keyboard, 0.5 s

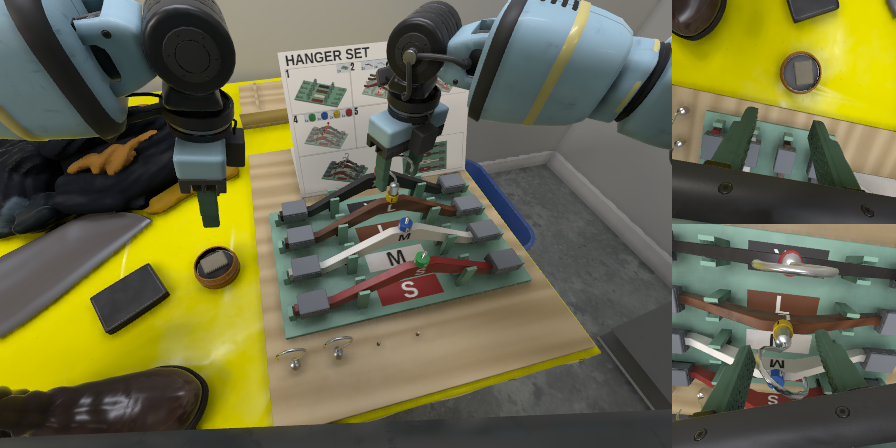R 105 354 382, 1 100 0, 84 0 55, 57. L -173 309 278, -22 98 -5, -23 0 97, 48. Base. Head -2 52. Camera 534, 0 79 61, 100 0 0

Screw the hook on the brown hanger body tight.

R> q60
